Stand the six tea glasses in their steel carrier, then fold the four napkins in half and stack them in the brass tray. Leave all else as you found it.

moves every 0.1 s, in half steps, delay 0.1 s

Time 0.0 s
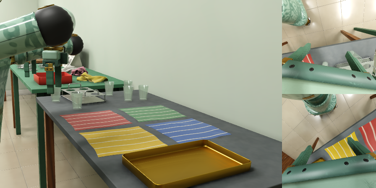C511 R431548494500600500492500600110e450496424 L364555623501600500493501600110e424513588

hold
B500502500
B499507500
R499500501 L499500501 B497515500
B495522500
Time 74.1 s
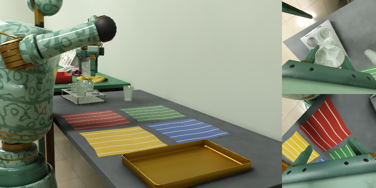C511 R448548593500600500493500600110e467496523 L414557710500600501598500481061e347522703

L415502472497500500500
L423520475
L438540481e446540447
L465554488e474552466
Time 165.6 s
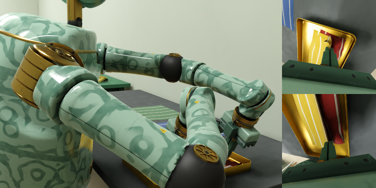C511 R525590442480591536545542421002e521551352 L566588464479591536544542421002e527526494

hold
hold
hold
R497500500499500501526 L500498500501500499526
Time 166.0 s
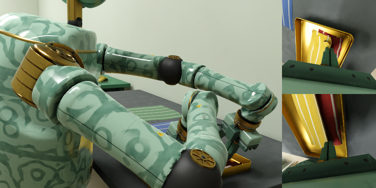C511 R525591441479590538544543421002e520551350 L567590463478590537544543421002e526527491

hold
hold
hold
hold
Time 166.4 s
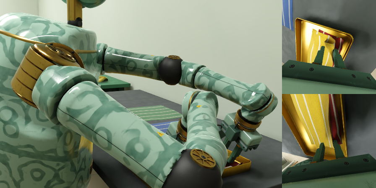C511 R525591441479590537544543421028e520551350 L567589463479590538545543422028e526527491

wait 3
R501494499 L499496499
R503488494 L501488496497500500500
R503480491499500499500e501494499 L503478491
R503470491497500497500 L504470490496500499500
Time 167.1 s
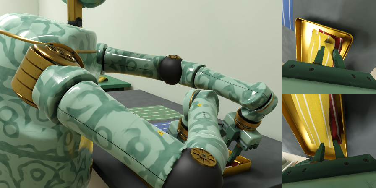C511 R525590440479590537544543421028e520551350 L567588462479590537545543421028e526527491

R501464493491500494500 L503466491491500494500
R501464496483500492500 L503464497484500490500
R499464501479500490500 L499466501480500489500
R497464503479500487500 L496466504479500490500
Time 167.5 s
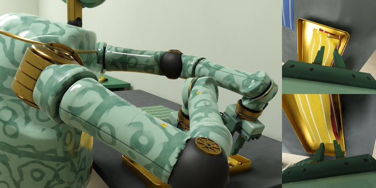C511 R526583439483593531545536418028e523546352 L568582461483593531546536419028e527522496

R496466504480500489500 L496468504482500490500
R496470504483500492500 L497470503483500492500
R497476503487500493500 L497478503487500493500
R497484500490498496500 L499482501490500496500
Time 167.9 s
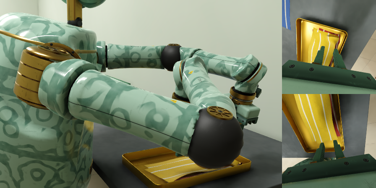C511 R526576439490598518548520414028e529536359 L568575461490598518548520415028e528518509

R497490500494498497500 L497488500494500497500
hold
hold
hold
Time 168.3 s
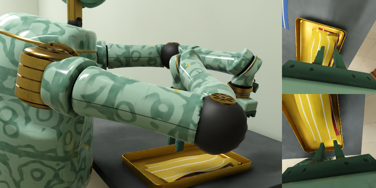C511 R526574440493599513549515414028e531533361 L567572462493599513549515414028e528517513

R507502516499500499540 L507502516499500499540
R516504532497500500540 L517506534496500499540
R527510552496500499529 L529512554496500499540
R534514565494500497500 L536516563496500499511
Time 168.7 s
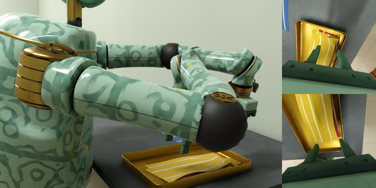C511 R527574443493599512549514414068e532532365 L569573465493599512549514414067e527518516

R537514570496500496500 L539516569494500497500
R537514573496500496500 L539514572494500497500
R539514572496500496500 L539514572496500496500
R539514572496500496500 L539514572496500496500
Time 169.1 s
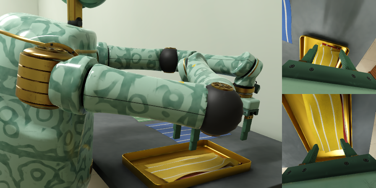C511 R535578457495600508549509413068e535531381 L578576479495600508549510413077e526523524

R539516572496500496500 L539516572496500496500
R537516573496500496500 L540514570496500496500
R539514572497500497500 L540514570494500497500
R537514570497500497500 L537514568494500497500
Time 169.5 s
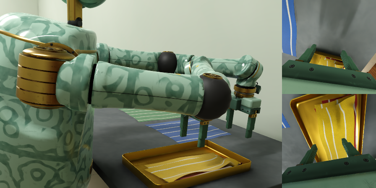C511 R543581473497600504549504413078e534529399 L586580495497600504549505413078e525526529

R533514563496502496500 L533512561496500496500
R529512554 L529508551
R520506539499500496500 L523504537497500497500
R513504527 L514504523
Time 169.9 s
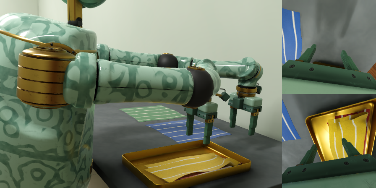C511 R551584486499600500549501413078e530528417 L594583509499600501549501413078e524528529

R509502514 L507502513
L501500504
R500500500
R497500500500500500500
